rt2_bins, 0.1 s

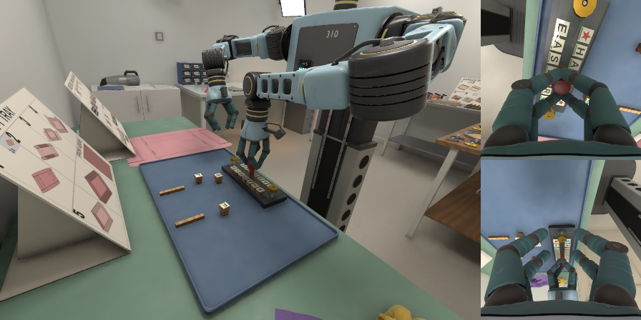R 330 -185 143, 0 34 -94, -100 0 0, 35, tips 19 -25 131, 19 26 131, -19 25 131, -19 -25 131. L 325 3 83, 0 0 -100, 96 28 0, 0, tips 20 5 130, 19 -5 130, -19 -5 129, -19 6 129. Base. Camera 671 471 374, -49 -75 -44, -85 52 6

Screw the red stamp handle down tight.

0 128 128 128 128 128 128 176 128 128 128 128 128 128 128 128 128 128 128 128 128 128 128 127 127 123 255 128 128 128 128 128 128 128 129 129 128 128 129 128 128 128
